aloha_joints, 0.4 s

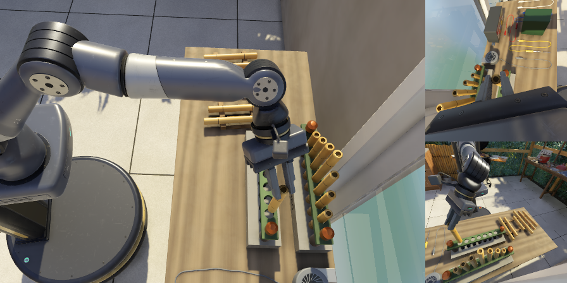R joints 11 52 38 143 -73 -109, 694 -255 283, 18 -62 -76, -97 -24 -3, 20. Torso joints 478. Base. Camera 508 -436 903, 9 44 -89, 99 -15 3
[0.194, 0.904, 0.662, 2.498, -1.274, -1.900, 0.19, 0.478, 0.000, 0.000, 0.000]

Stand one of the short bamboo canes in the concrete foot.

[0.202, 0.923, 0.653, 2.496, -1.274, -1.929, 0.00, 0.478, 0.000, 0.000, 0.000]
